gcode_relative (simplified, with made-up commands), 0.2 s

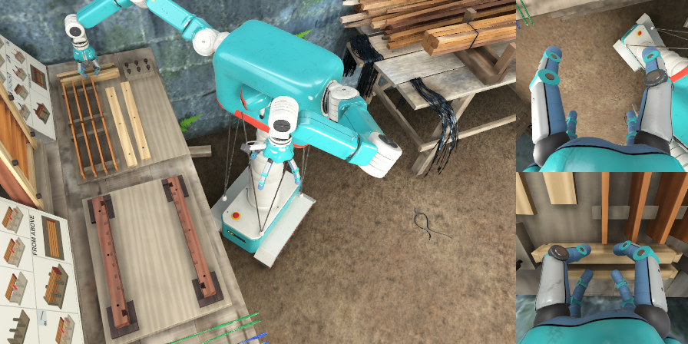R 253 -759 70, 1 1 -100, 19 -98 -1, 46, tips 0 -30 123, 30 0 123, 0 30 123, -29 0 123. L 415 235 343, 0 0 -100, 0 -100 0, 126, tips 0 73 123, 73 0 123, 0 -73 123, -73 0 123. Base. Camera 1032 518 1253, -52 -28 -81, -55 83 6

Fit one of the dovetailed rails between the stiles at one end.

T1 G91 G1 X-0.3 Y0.0 Z-8.1 A0.0 B0.0 C0.0 S46.4
